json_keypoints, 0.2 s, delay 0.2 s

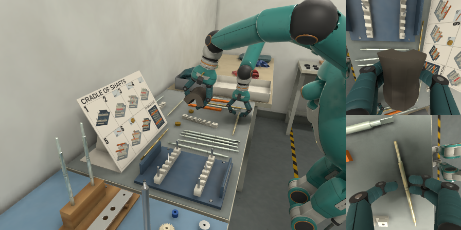R 443 -118 25, 2 0 -100, -99 15 -2, 20, tips 0 -19 129, 12 18 131, -12 18 131. L 578 260 221, 27 0 -96, 96 0 27, 24, tips 0 22 146, 12 -20 147, -12 -19 146. Base. Camera 356 1034 554, 34 -84 -43, -93 -38 1
{"right": {"points": [441.7, -118.0, 144.8, 463.4, -121.3, 25.2, 423.6, -115.1, 24.5], "thumb": [0.0, -19.2, 129.2], "index": [11.5, 18.1, 131.0], "middle": [-11.5, 18.2, 130.7]}, "left": {"points": [546.2, 260.0, 337.0, 599.5, 260.1, 227.3, 557.5, 260.3, 215.6], "thumb": [0.0, 21.7, 145.8], "index": [11.5, -19.5, 146.9], "middle": [-11.5, -18.7, 146.4]}, "base": [0.0, 0.0, 0.000]}

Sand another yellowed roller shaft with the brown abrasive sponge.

{"right": {"points": [443.0, -94.2, 151.8, 458.7, -108.2, 32.0, 430.0, -80.9, 31.6], "thumb": [0.0, -19.5, 129.7], "index": [11.5, 18.8, 131.5], "middle": [-11.5, 18.3, 130.7]}, "left": {"points": [546.3, 260.1, 336.8, 597.6, 260.2, 226.5, 559.5, 260.4, 215.9], "thumb": [0.0, 18.8, 145.6], "index": [11.5, -18.0, 146.7], "middle": [-11.5, -17.5, 146.2]}, "base": [-0.1, 0.0, 0.000]}
